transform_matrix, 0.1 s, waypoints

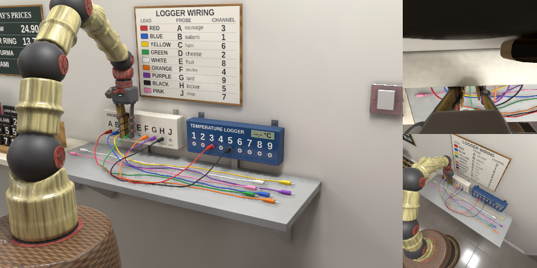R 639 217 94, 1 0 -100, -1 -100 0, 22. Base. Camera -637 -837 549, 83 48 -28, 49 -87 -3
matrix: 1.000 -0.009 0.013 0.639 -0.009 -1.000 0.003 0.217 0.013 -0.004 -1.000 0.094; gripper: 0.022
base: 0.000 0.000 0.000

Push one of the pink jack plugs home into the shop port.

matrix: 1.000 0.000 0.015 0.634 0.000 -1.000 -0.001 0.216 0.015 0.001 -1.000 0.100
base: 0.000 0.000 -0.001
